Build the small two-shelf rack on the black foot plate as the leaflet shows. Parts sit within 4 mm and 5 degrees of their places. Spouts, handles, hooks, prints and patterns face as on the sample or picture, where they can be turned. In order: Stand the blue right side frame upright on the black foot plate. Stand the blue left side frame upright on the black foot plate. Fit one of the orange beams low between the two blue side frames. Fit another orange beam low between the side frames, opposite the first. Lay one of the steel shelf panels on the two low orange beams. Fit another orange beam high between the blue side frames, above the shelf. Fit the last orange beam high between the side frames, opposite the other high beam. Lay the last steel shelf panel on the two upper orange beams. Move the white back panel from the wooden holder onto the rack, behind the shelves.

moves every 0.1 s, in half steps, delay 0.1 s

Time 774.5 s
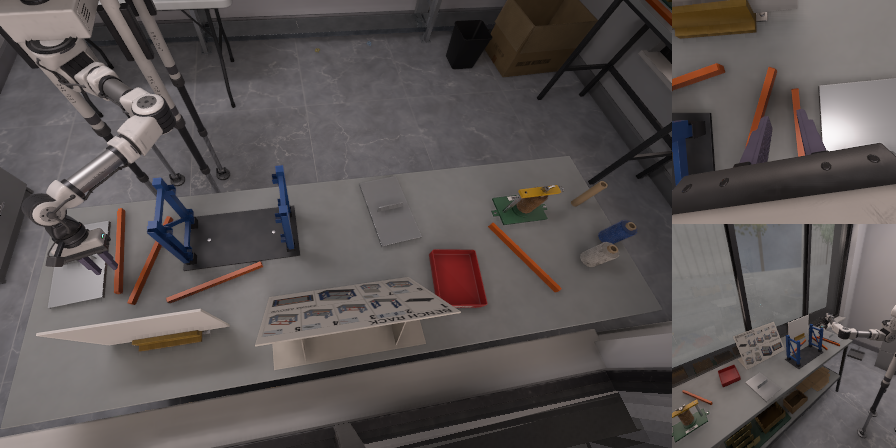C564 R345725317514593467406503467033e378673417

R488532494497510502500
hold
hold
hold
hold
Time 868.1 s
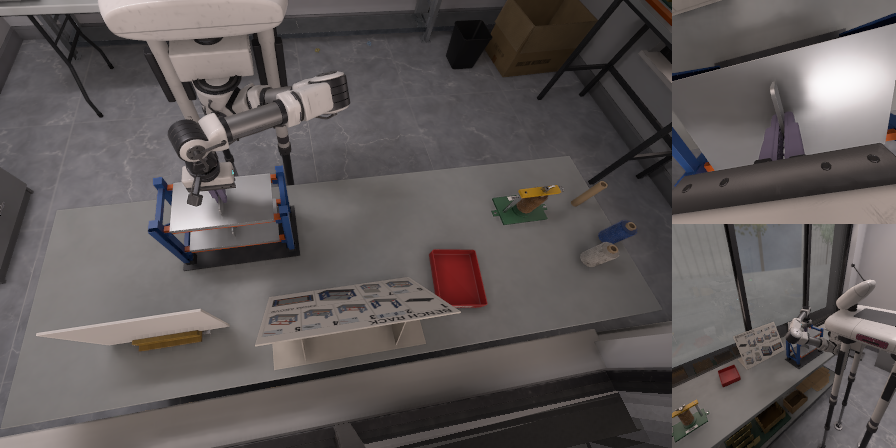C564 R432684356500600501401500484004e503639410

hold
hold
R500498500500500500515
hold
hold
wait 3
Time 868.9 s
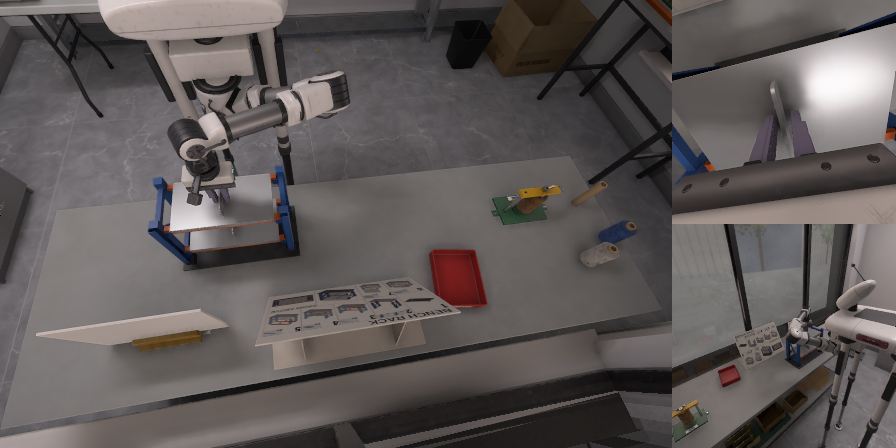C564 R432684356500600501401500484019e503638410

Re498492507
Re490472517
Re483456528
Re483456528
hold
hold
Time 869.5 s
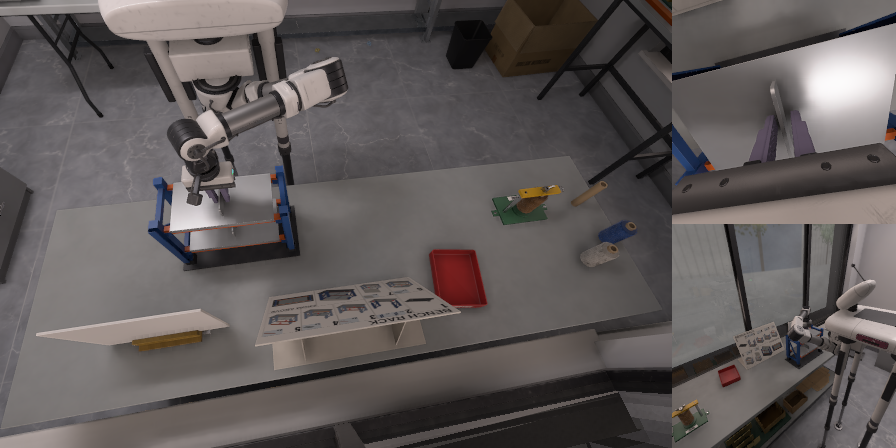C564 R432684356500600501401500484019e500632414

hold
R499472498e508516487
R498446497498502501512e508528471
R486434481498512504500e500522457
R472440463499524506500e486506445
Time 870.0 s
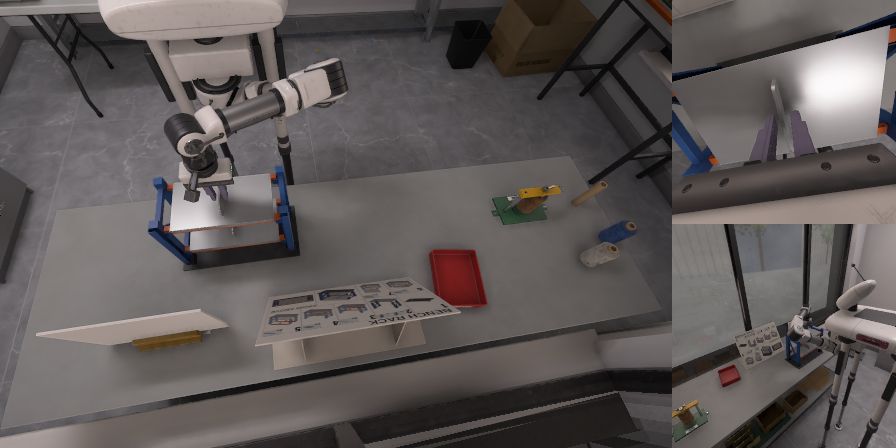C564 R432677355499600500401499486019e501634410

R456456445498534507500
R447472433496538508500
R441486425496540508500
R439492423494540509500
R439498423494540509500
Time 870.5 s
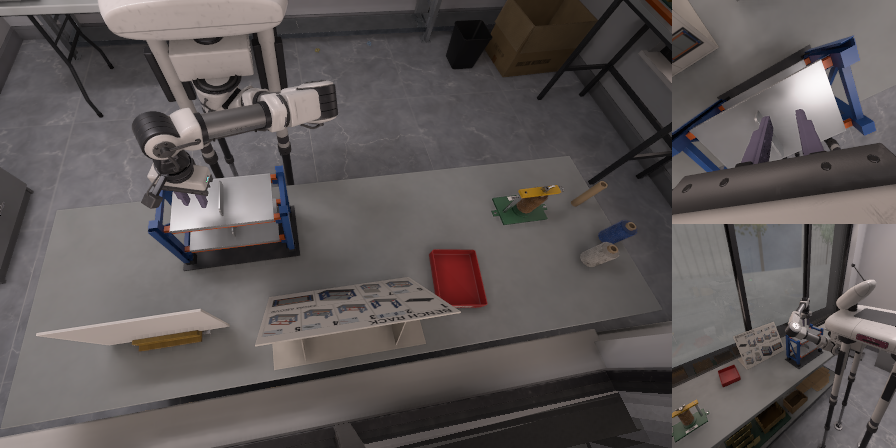C564 R421668342493600499401493513031e494635395

R441500422493538510500
R441502422493538510500
R439502423492540509500
R439504423490540507500
R440506420489540508500
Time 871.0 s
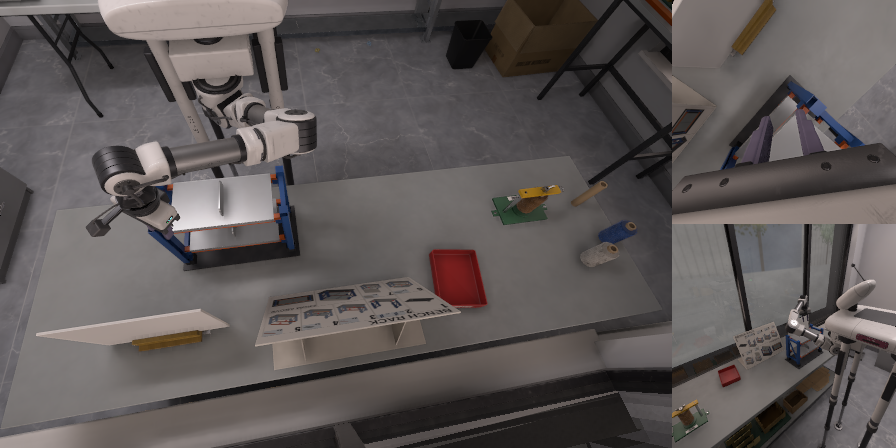C564 R404668321484599498414487550031e479641372

R441506422489538508500
R441506422489538508500
R441506422489538508500
R441508422487538510500
R441510422486538508500
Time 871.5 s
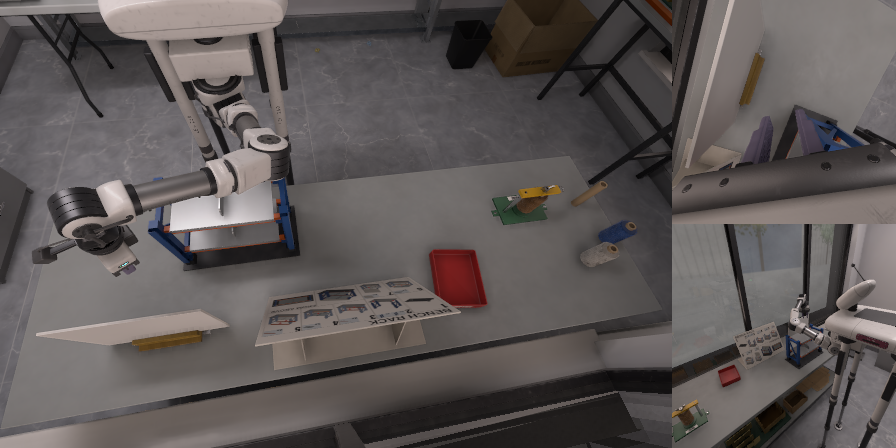C564 R389670301476597497437486576031e463646359

R441510422486538508500
R441510422486538508500
R441508422484538509500
R441510422483538508500
R443510425483536508500
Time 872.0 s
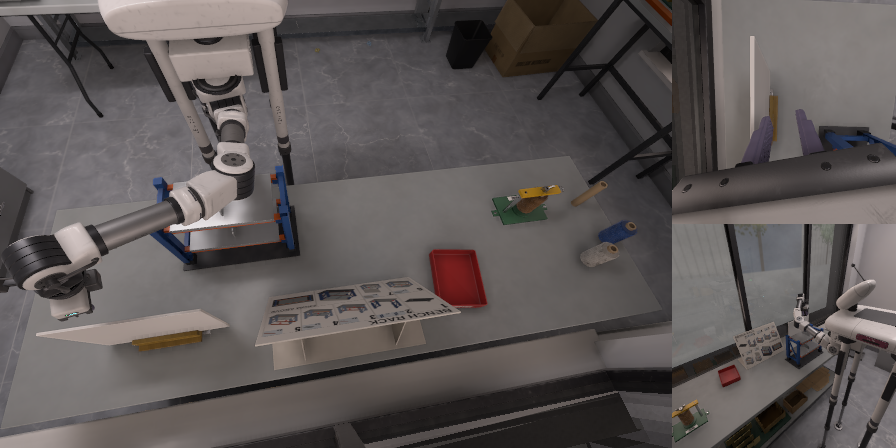C564 R375672284468595496464491593031e446650351

R454508439486528505500
R468504454488520504500
R484500475
hold
hold
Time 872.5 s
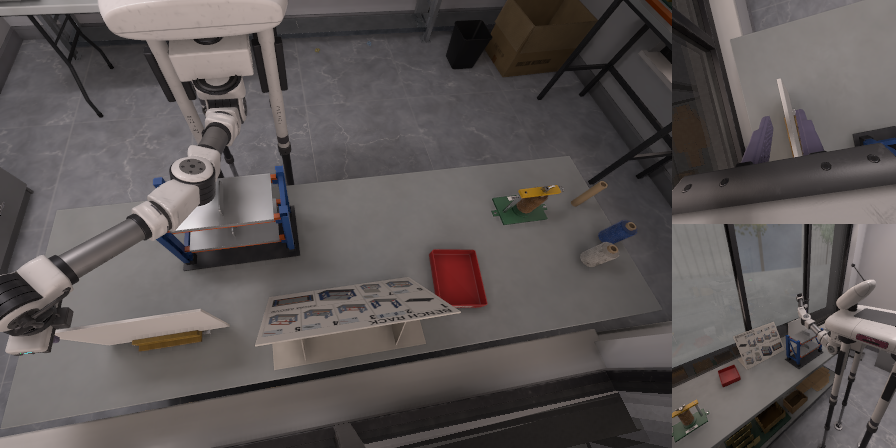C564 R364674270463593495486500599031e426651348

R502500499500500500500
hold
hold
hold
hold
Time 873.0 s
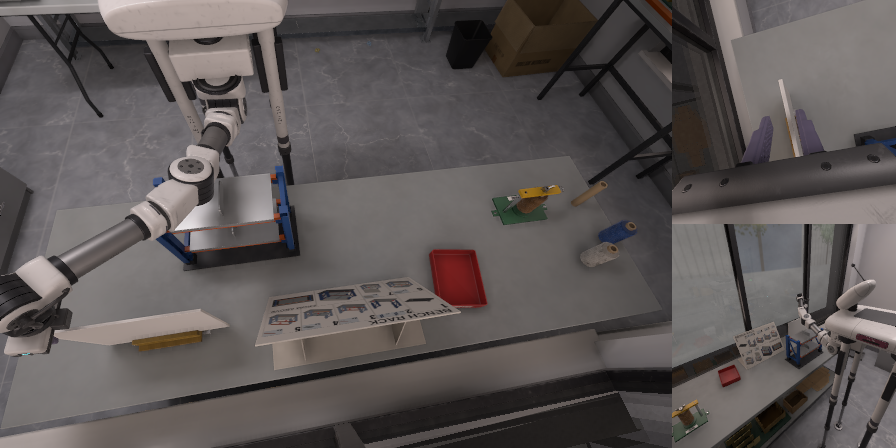C564 R364674270463593495486500599031e425651348

Re505492504
hold
Re504486505
hold
hold
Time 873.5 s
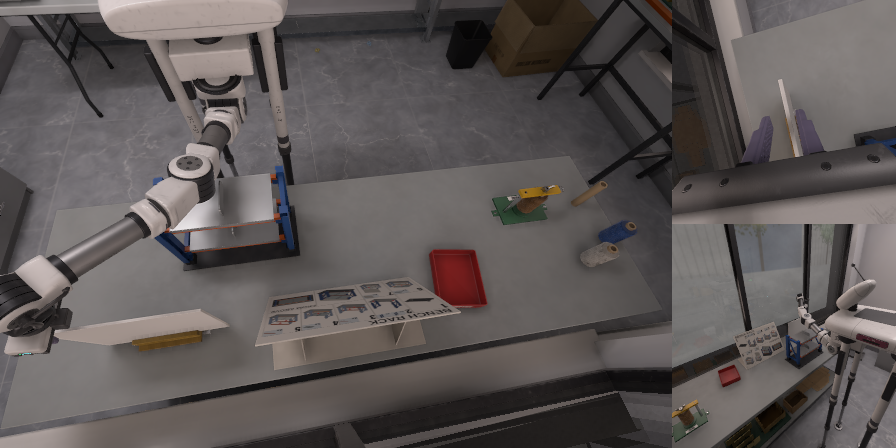C564 R364674270463593495486500599031e426648349

hold
R526508508
R551518514
R570526517500498500500
R568530517501498502500
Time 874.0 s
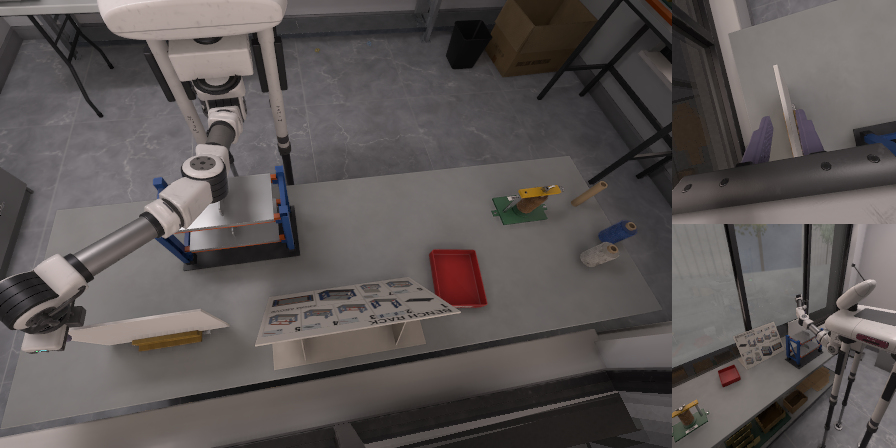C564 R371676272463593495486500599031e434649349

R547538512
R522544506
R507544502
R503540500
R500524500
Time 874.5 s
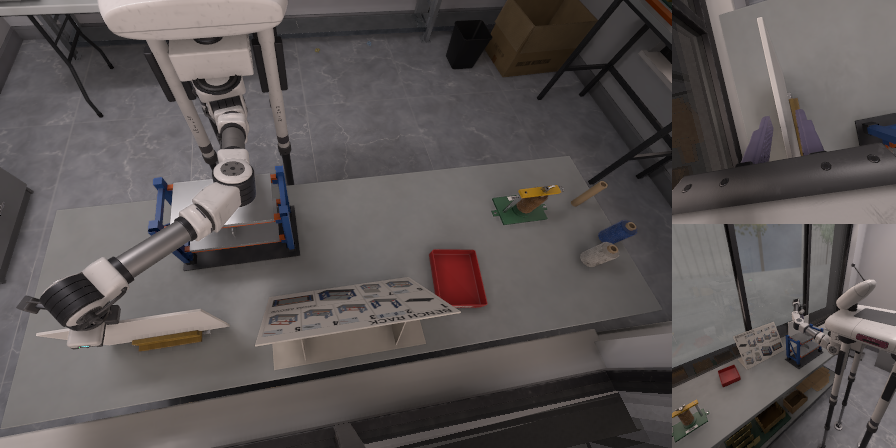C564 R379687274462592495485499599031e449656350

hold
hold
R500500500500498500469
hold
hold
hold
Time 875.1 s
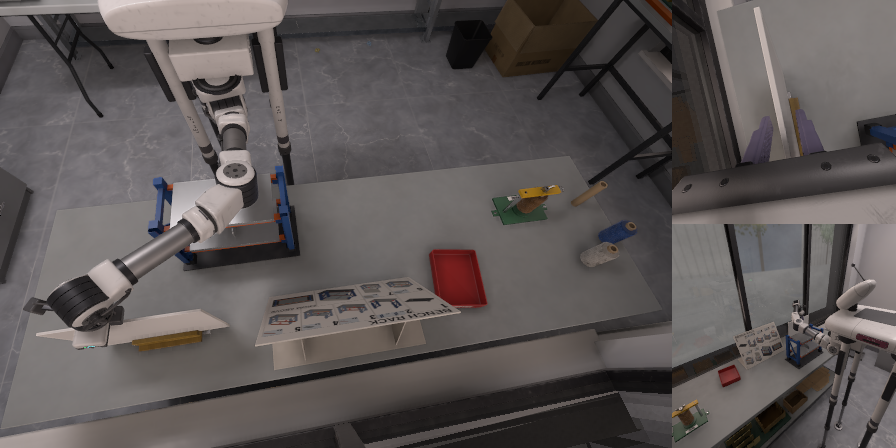C564 R379688274462593495484499599025e449656350

hold
hold
hold
hold
R500474500
R500450500
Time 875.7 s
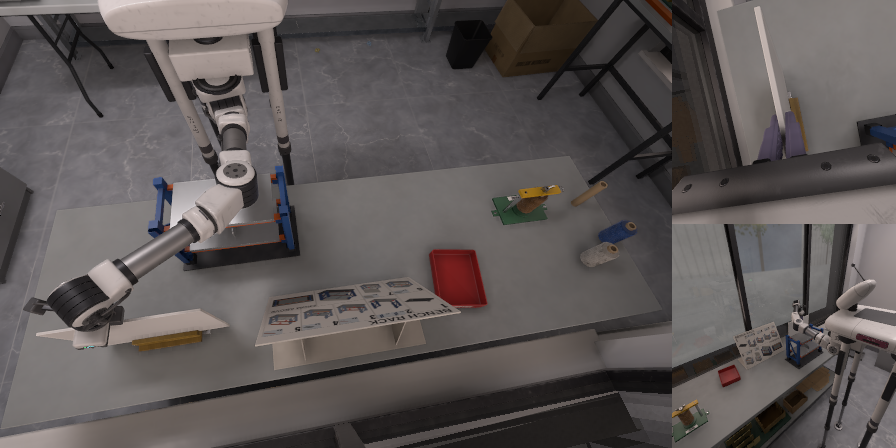C564 R379688274462593495484499599006e449656350

R502430506
R510428517
R528424537
R545422556
R555420569
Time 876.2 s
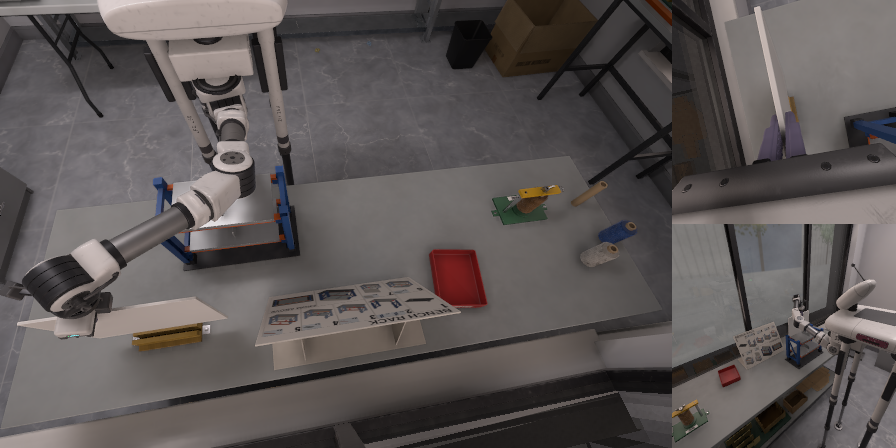C564 R382671279462592494484499599006e449648352

R555420573
R554420572500502497500
R554420572
R555420573
R555420573
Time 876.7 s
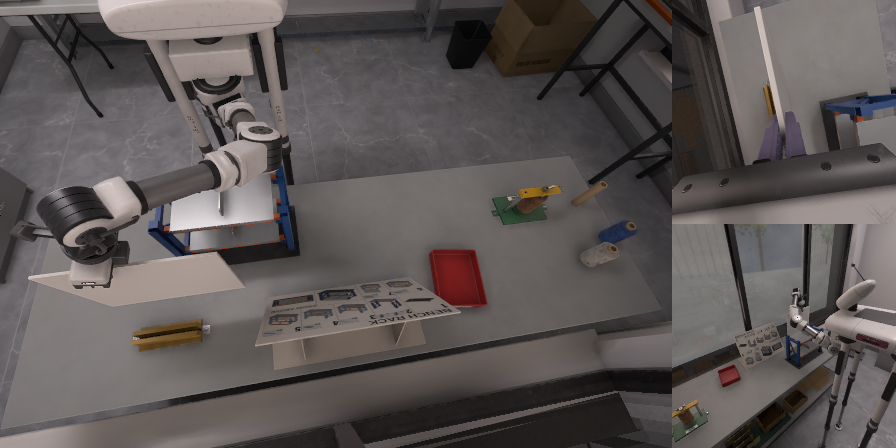C564 R398649298463593494484500599006e467637365

R557422572
R555422573
R557422575
R557422575
R558426574
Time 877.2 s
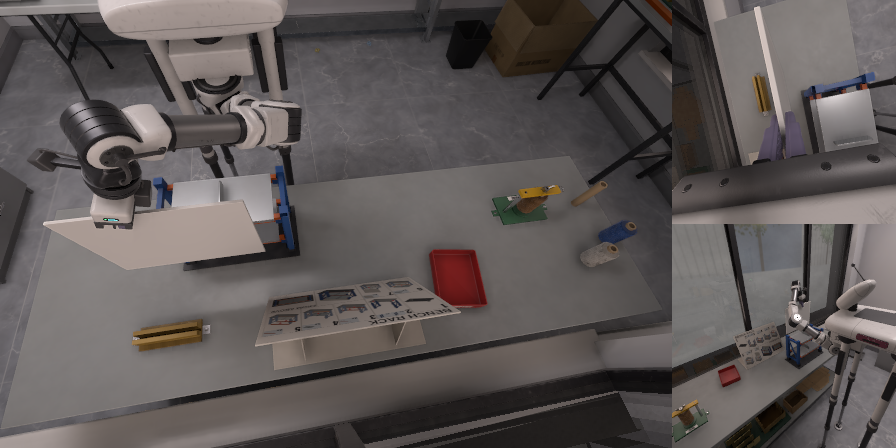C564 R411631315463593494484500599006e475630376

R557432572
R550450563e524480549
R537470550
R520488527
hold
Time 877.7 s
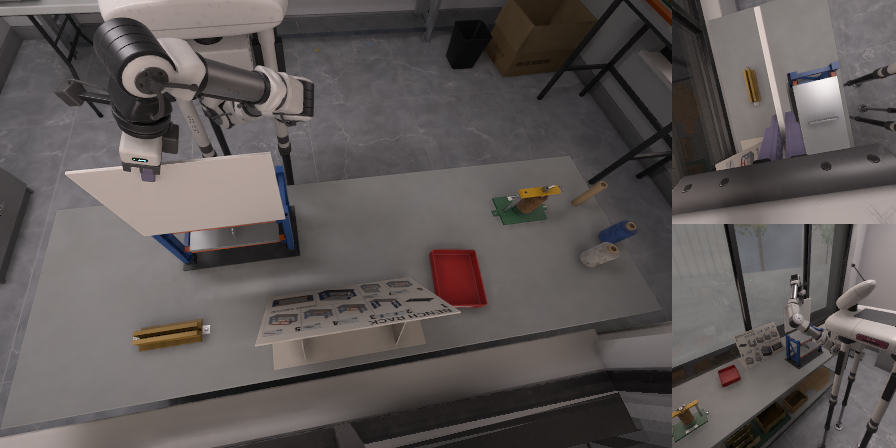C564 R423618330463593494484500599006e482625388

hold
hold
hold
R501500502
R499502506
R500504510
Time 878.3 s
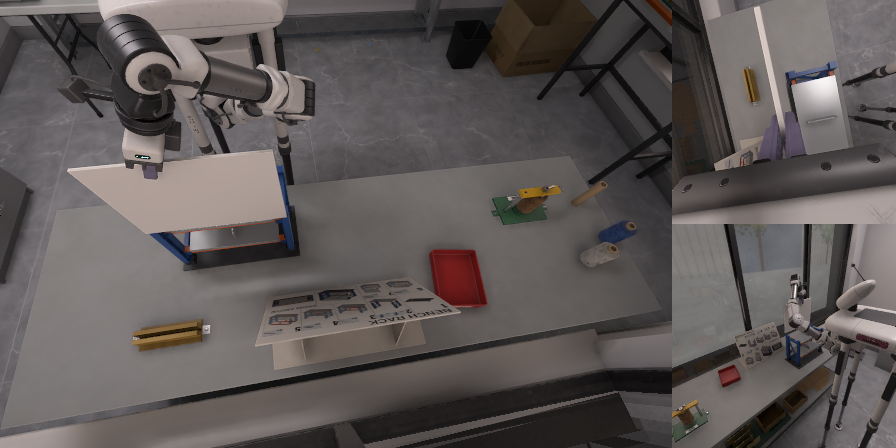C564 R423618331463593494484500599006e483625388

R501504512
R501504512
R500506510
R499508508
R501510504
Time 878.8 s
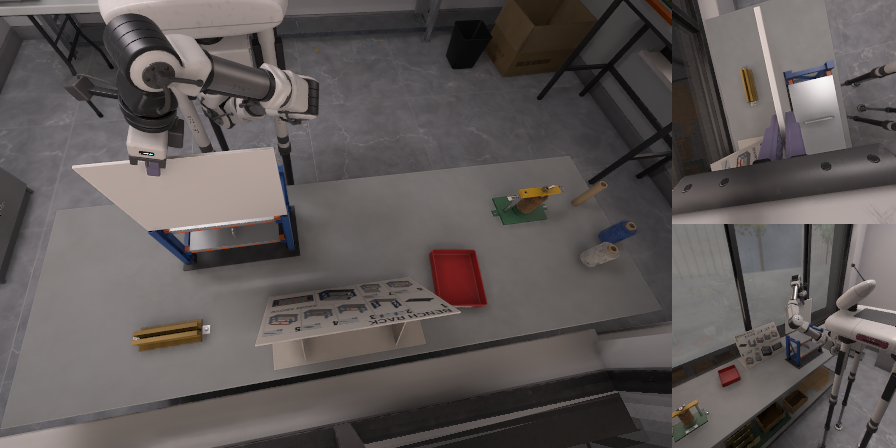C564 R423620333463593494484500599006e485626390

R501510502
R500512500
R500510500
R500510500
R500510500
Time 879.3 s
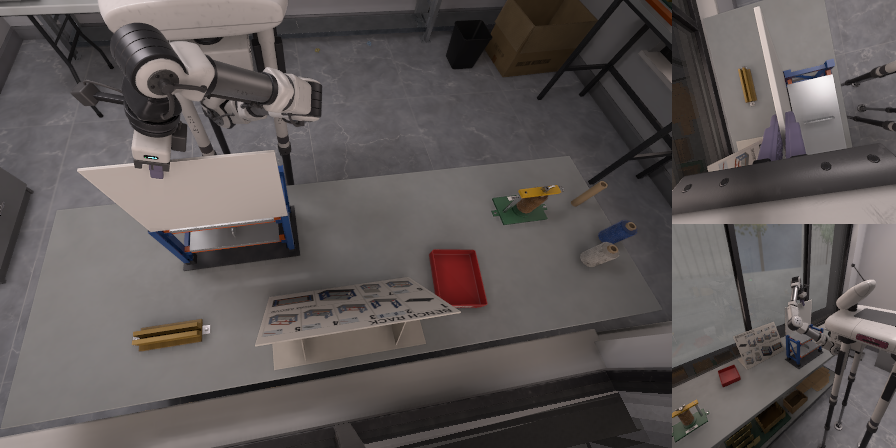C564 R423623334463593495484499599006e487628390

R500512500
R500510500
R502506499
hold
hold
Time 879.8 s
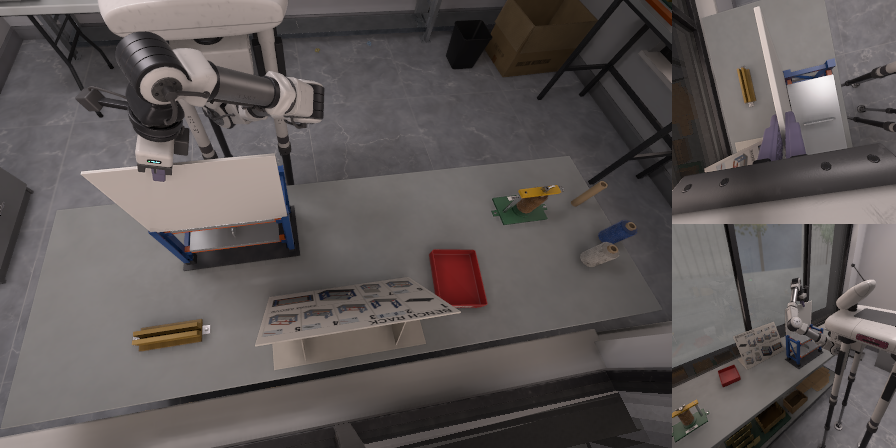C564 R423625334463593495484499599006e488629390

hold
R500518500
R501538502
R501558502
R502570499
R500580500
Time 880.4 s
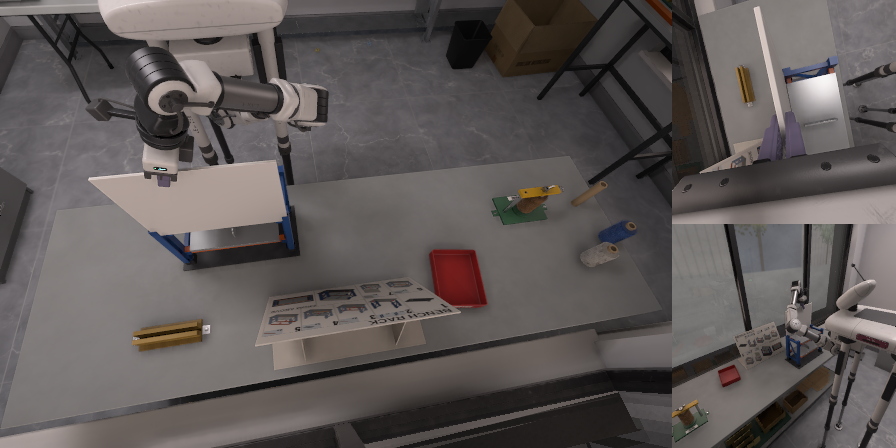C564 R423631334463593494484500599006e491633391

R500584500
R500584500
R502584499
R502584499
R501584502e524542515
